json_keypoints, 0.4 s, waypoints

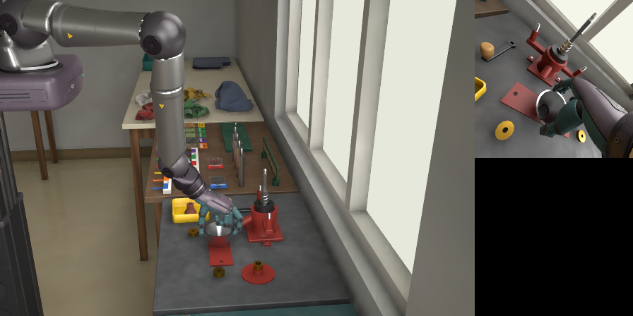R 497 -33 51, 0 0 -100, 100 0 0, 75, tips 15 0 125, 24 90 126, 6 89 125, -10 40 65, -21 39 58. Base. Camera 423 -1215 751, 10 92 -38, 99 -10 0
{"arm": {"points": [496.6, -32.4, 170.9, 449.4, -32.6, 50.8, 544.1, -32.8, 50.9], "thumb": [15.1, -0.2, 124.8], "index": [23.8, 90.1, 125.5], "middle": [6.2, 89.1, 125.2], "ring": [-10.0, 40.2, 65.0], "little": [-21.3, 39.2, 58.4]}, "base": [0.0, 0.0, 0.000]}

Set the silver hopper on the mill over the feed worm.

{"arm": {"points": [498.2, -31.9, 185.6, 459.5, -32.2, 65.5, 537.4, -32.3, 65.7], "thumb": [15.5, 20.2, 125.3], "index": [22.8, 79.1, 125.5], "middle": [6.2, 77.1, 124.2], "ring": [-9.9, 40.3, 60.9], "little": [-20.5, 39.7, 54.9]}, "base": [-0.1, 0.1, 0.000]}
